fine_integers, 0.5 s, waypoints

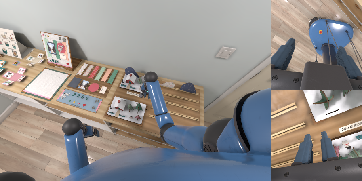R 496 -195 188, 1 1 -100, 64 77 1, 22. L 299 232 189, 0 -1 -100, 0 -100 1, 94. Base. Camera 98 -15 933, 53 -12 -84, -22 -98 0
49566,-19453,18802,10689,29476,133,2172,29907,23196,18908,31354,-6,-8,9400,0,0,0

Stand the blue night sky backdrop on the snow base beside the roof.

52615,-36598,22587,18849,25165,49,2954,29918,23159,18913,31361,-5,-12,9400,5,2,2
